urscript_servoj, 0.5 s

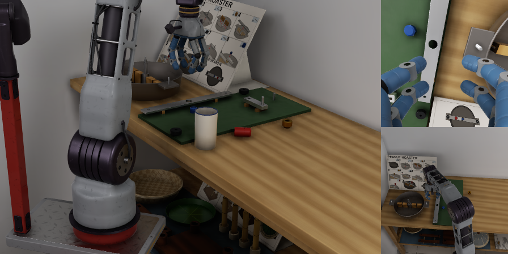R joints 9 10 96 -1 75 -71, 792 -80 125, -3 -1 -100, 47 88 -2, 43, tips 18 -29 147, 18 30 147, -18 29 147, -18 -29 147. Torso joints 173. Camera -901 -531 656, 89 23 -38, 26 -97 2
servoj([0.1606, 0.1819, 1.6754, -0.0137, 1.3146, -1.2414])
rq_move(168)
set_thumb([0.018, -0.029, 0.147])
set_index([0.018, 0.030, 0.147])
set_middle([-0.018, 0.029, 0.147])
set_ring([-0.018, -0.029, 0.147])
set_torso([0.173])

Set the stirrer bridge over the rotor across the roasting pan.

servoj([0.2211, 0.1709, 1.8534, -0.0008, 1.1073, -1.0796])
set_middle([-0.018, 0.030, 0.147])
